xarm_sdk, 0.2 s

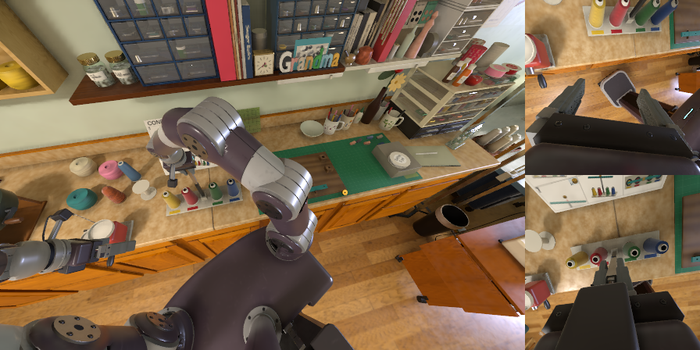R 503 -63 249, 26 -12 -96, -43 -90 0, 17. L 360 224 278, 13 -42 -90, -69 -69 22, 94. Base. Head -38 56. Camera -2 -43 827, 44 -35 -83, -62 -79 0
right.set_servo_cartesian([502.7, -62.8, 248.5, 180.0, -16.6, -25.2])
right.set_gripper_position(156)
left.set_servo_cartesian([359.9, 223.8, 278.3, 166.3, -22.0, -40.2])
left.set_gripper_position(850)
base.move(0.0, 0.0, 0.0)
head.move(-38.2, 56.0)

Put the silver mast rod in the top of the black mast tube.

right.set_servo_cartesian([503.3, -62.8, 244.6, 179.9, -16.6, -25.2])
right.set_gripper_position(0)
left.set_servo_cartesian([360.1, 223.8, 278.2, 166.4, -22.0, -40.2])
base.move(0.0, 0.1, 0.0)
